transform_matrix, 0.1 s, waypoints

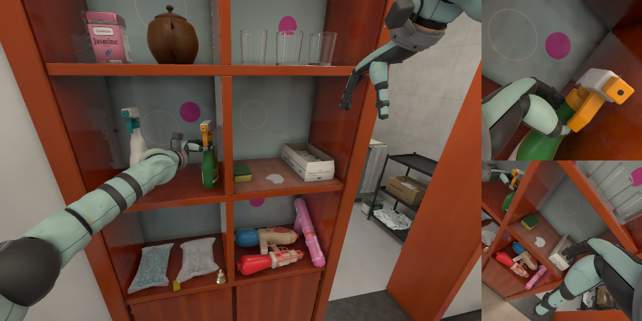R 433 -312 1499, 0 0 -100, 100 0 0, 81, tips 13 -10 103, 18 89 104, 3 90 105. L 736 -31 1342, 34 -94 -9, -94 -34 0, 22, tips 13 -20 104, 18 -53 105, 3 -56 105. Head -10 22. Camera 93 -19 1558, 91 -17 -39, -18 -98 0
right matrix: 0.001 1.000 -0.001 0.433 1.000 -0.001 0.002 -0.312 0.002 -0.001 -1.000 1.499; gripper: 0.081; thumb: 0.013 -0.010 0.103; index: 0.018 0.089 0.104; middle: 0.003 0.090 0.105
left matrix: 0.027 -0.939 0.342 0.736 -0.086 -0.343 -0.935 -0.031 0.996 -0.004 -0.090 1.342; gripper: 0.022; thumb: 0.013 -0.020 0.104; index: 0.018 -0.053 0.105; middle: 0.003 -0.056 0.105
head: -0.183 0.385

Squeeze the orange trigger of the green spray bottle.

right matrix: 0.001 1.000 -0.001 0.433 1.000 -0.001 0.001 -0.312 0.001 -0.001 -1.000 1.499
left matrix: 0.031 -0.939 0.342 0.737 -0.089 -0.343 -0.935 -0.030 0.996 -0.002 -0.094 1.343; gripper: 0.008; thumb: 0.015 -0.039 0.099; index: 0.017 -0.044 0.102; middle: 0.004 -0.048 0.103
head: -0.183 0.383
